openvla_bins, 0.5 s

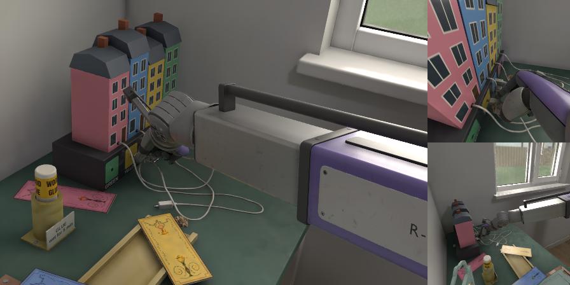R -142 28 1013, -62 56 55, 48 -29 83, 0, tips 14 40 121, 17 61 122, 7 33 70, -8 29 64, -17 31 56. Base. Camera 551, 11 -88 -46

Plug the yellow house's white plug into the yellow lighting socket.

125 128 128 127 133 131 0 129 137 121 130 119 121 128 128 128 128 128 128 128 128 129 128 128 128
